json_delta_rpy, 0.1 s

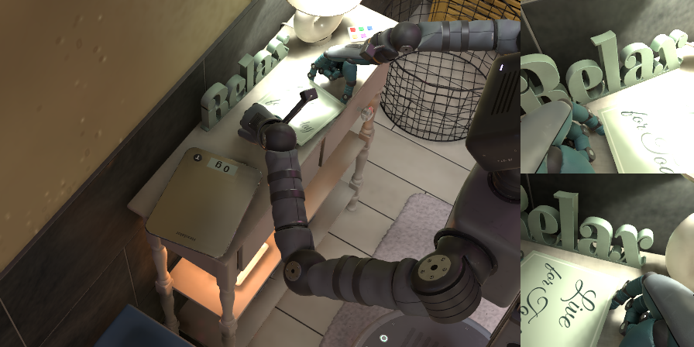R 493 -227 14, 7 46 -89, 99 -17 -1, 51, tips 14 2 124, 14 92 125, 6 44 74, -10 40 67, -21 39 60. L 531 -76 14, -9 -46 -88, -98 17 1, 51, tips 14 -2 124, 15 -92 125, 6 -44 74, -10 -41 67, -21 -39 60. Camera -15 859 1485, 29 -47 -84, -84 -55 2

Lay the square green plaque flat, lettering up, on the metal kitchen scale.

{"right": {"position": {"x": 0.4, "y": 0.6, "z": 4.1}}, "left": {"position": {"x": -0.6, "y": -0.1, "z": 3.1}}}
